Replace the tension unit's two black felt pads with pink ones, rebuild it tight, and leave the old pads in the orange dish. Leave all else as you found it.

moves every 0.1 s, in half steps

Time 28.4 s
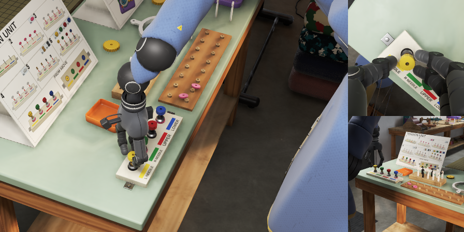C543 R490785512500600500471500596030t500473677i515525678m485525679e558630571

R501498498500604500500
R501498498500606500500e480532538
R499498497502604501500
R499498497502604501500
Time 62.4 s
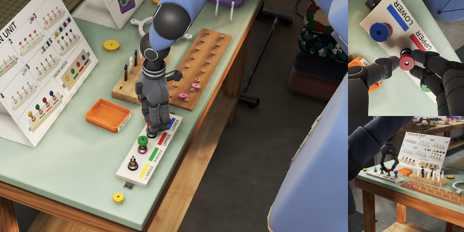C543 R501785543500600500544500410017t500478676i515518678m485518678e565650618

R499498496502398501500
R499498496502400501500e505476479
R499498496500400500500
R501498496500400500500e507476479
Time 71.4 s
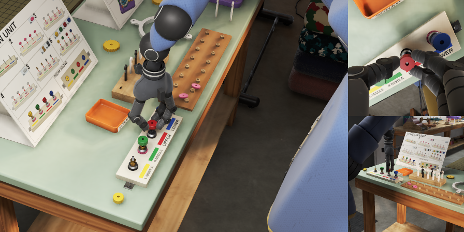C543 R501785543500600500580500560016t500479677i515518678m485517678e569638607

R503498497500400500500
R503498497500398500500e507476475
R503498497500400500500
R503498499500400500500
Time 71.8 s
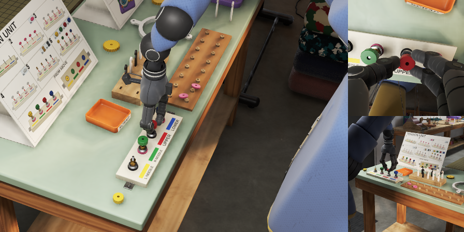C543 R501785542500600500519500598016t500479677i515518678m485517678e570632601

R503498499500400500500e506478470
R503498499500398500500
R503496499500398500500
R502498501500400500500e505482468
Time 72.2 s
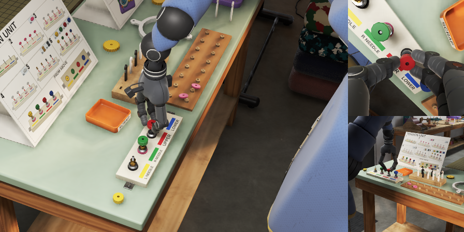C543 R502785543500600500447500585016t500479677i515518678m485517678e572628595

R502498501500414500500
R501496498502450501500
hold
R501498498500498500500
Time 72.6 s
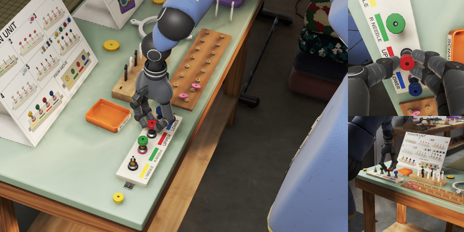C543 R502785543499600500423499564016t500479677i515518678m485517678e573625590

Rt500507497i500495498m500496499
hold
Rt500504498i500497499m500498499
Rt500501500i500499500m500499500
Rt500499500i500501500m500501500
R501496498501502498500t500498500i500502500m500502500
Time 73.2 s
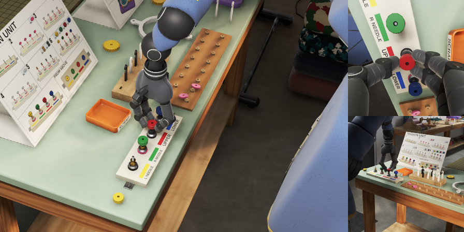C543 R502785543500600500423500564019t500478677i515519678m485519678e573625590

R501498498501514498500t500497500i500504500m500504500
R499498497500550500500t500495500i500506500m500506500
R499498497499584502500i500507500e493520531
R499498497500600500500i500504500m500504500
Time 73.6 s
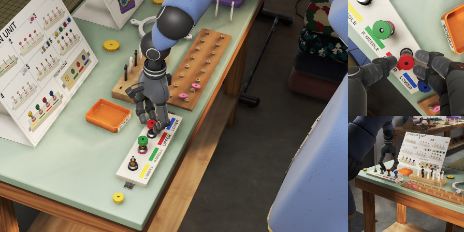C543 R502784543500600500449500586029t500473677i515525678m485524678e572627594

R499498496500600500500
R499498496502600501500e489526530
R501498498502600501500i500499500
R499498496502600501500e490526528
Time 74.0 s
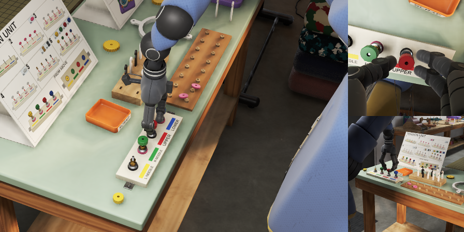C543 R502784543500600500529500596031t500472677i515526678m485526678e571632601

R499500497500602500500
R499498497500600500500e490526528
R499498497500600500500
R501498498501600498500e489526524
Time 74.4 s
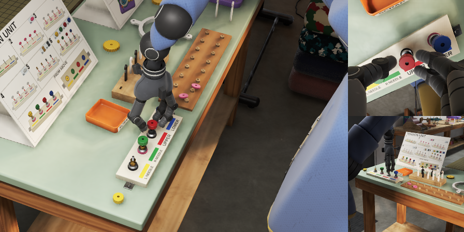C543 R501784543500600500586500551031t500472677i515526678m485526678e569637607

R501500498501600498500
R501498498502602501500
R501498498502602501500e491528524
R501498498500600500500
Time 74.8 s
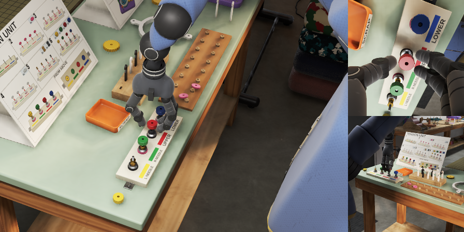C543 R501784543500600500599500488031t500472677i515526678m485526678e567643613

R501498498500600500500e492526523
R501500498502600501500
R501500498502600501500e489526519
R501498498500602500500
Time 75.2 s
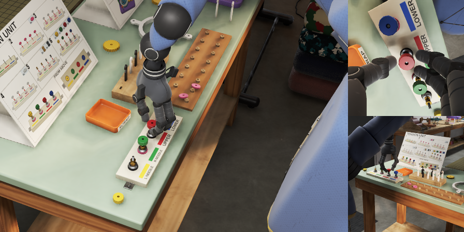C543 R501785543500600500558500418031t500472677i515526678m485526678e566648617

R502498501500600500500e493528521
R501498498500600500500
R501498496500602500500e492526516
R501498496501600498500
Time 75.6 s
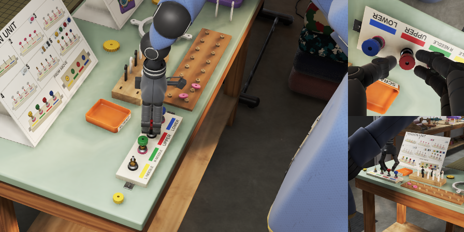C543 R501784543500600500488500401031t500472677i515526678m485526678e565654622

R503498497501600498500
R503500497500598500500e494528517
R501498498502596501500
R501498496502596501500e492524512
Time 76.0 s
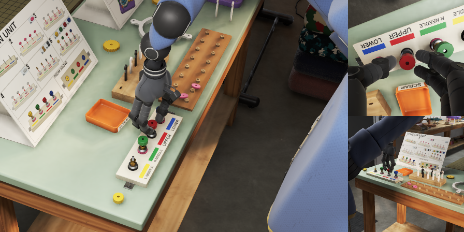C543 R502785543500600500431500427031t500472677i515526678m485526678e563659625

R501498496500598500500
R501498496500584500500e495522513
R501500496500550500500
hold
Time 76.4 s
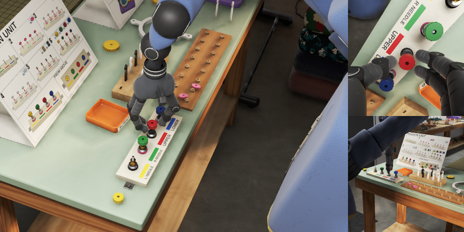C543 R502785543500600500403500477031t500472677i515526678m485526678e562663627

hold
Rt500502500i500497500m500498500
Rt500506500i500494500m500495500
hold
R501498498500498500500t500506500i500494500m500495500
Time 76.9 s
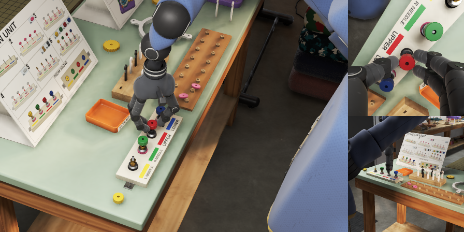C543 R502785543500600500403500477022t500477677i515521678m485522678e562663627

Rt500506500i500494500m500495500
Rt500501500i500494500m500495500
Ri500499499m500495500
R499498497500498500500t500504498i500496498m500498499
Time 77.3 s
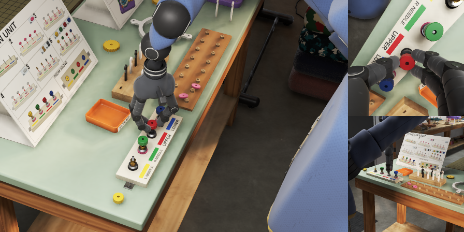C543 R502785543500600500403500476018t500478677i515518679m485518679e562663627

Rt500509497i500494497m500497498
R501498496502492501500t500512496i500492497m500495498
R501498498502458501500t500510497i500493498m500496499
R499498497500422500500e505482491
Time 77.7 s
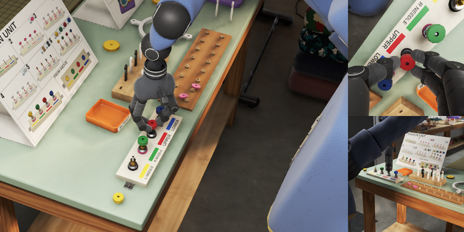C543 R502785543500600500407500463015t500480677i515518678m485517678e562662626

R499498497500404500500m500495498
R499498497500398500500t500510497i500492498e507476487
R499498497500400500500t500512496i500491497m500494498
R499496497500398500500e507478487
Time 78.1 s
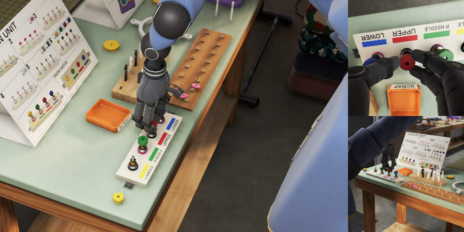C543 R502785543500600500454500411015t500480677i515517678m485517678e564657623

R499498497500398500500
R499498496500398500500e506478483
R499498496500400500500
R499496496500400500500e507476481
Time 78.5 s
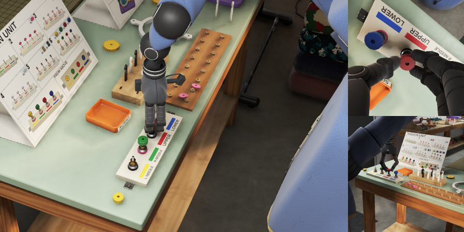C543 R501785543500600500527500404015t500480677i515517678m485517678e565652620

R499498496500400500500
R500498494500400500500e505476480
R502496494500400500500
R502498494500400500500e505478480
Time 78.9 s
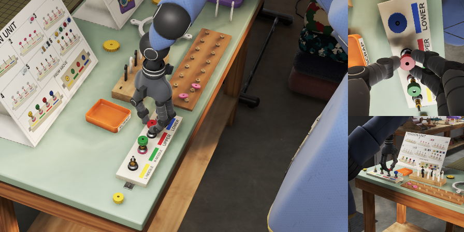C543 R501785543500600500585500447015t500480677i515517678m485517678e566646615

R502498494500400500500
R502496494500400500500e506476477
R501498496500398500500
R503498497500398500500e506478477
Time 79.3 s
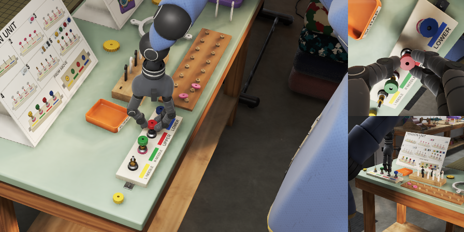C543 R501785543500600500600500508015t500480677i515517679m485517678e568641610

R503496497500400500500
R503496497500400500500e507478475
R503498497500400500500
R503498497500400500500e508478473
